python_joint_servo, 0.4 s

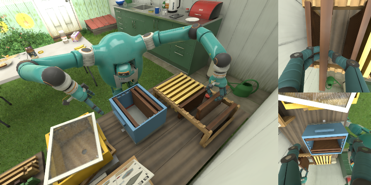R joints 108 88 -68 102 -54 89 29, 451 -249 1060, -9 36 -93, -97 -22 1, 126, tips 0 -75 146, 12 74 146, -12 74 146. L joints 115 78 -99 76 -76 72 -147, 608 409 949, 18 3 -98, -96 -23 -18, 16, tips 0 16 144, 12 -17 146, -12 -17 146. Torso joints 427. Base. Camera 933 -159 1528, -68 21 -70, 37 93 -8
right.servo_j([1.883, 1.539, -1.188, 1.777, -0.941, 1.559, 0.513])
right.gripper.move(0.126)
right.move_thumb(0.000, -0.075, 0.146)
right.move_index(0.012, 0.074, 0.146)
right.move_middle(-0.012, 0.074, 0.146)
left.servo_j([2.008, 1.367, -1.731, 1.325, -1.333, 1.253, -2.559])
left.gripper.move(0.016)
left.move_thumb(0.000, 0.016, 0.144)
left.move_index(0.012, -0.017, 0.146)
left.move_middle(-0.012, -0.017, 0.146)
torso.move(0.427)
base.move(0.000, 0.000, 0.000)

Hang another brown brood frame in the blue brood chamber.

right.servo_j([1.890, 1.541, -1.185, 1.777, -0.939, 1.564, 0.516])
right.move_index(0.012, 0.074, 0.147)
left.servo_j([2.209, 1.489, -1.748, 1.536, -1.332, 1.405, -2.388])
left.gripper.move(0.001)
left.move_thumb(0.000, -0.013, 0.128)
left.move_index(0.012, 0.007, 0.135)
left.move_middle(-0.012, 0.007, 0.135)
torso.move(0.425)
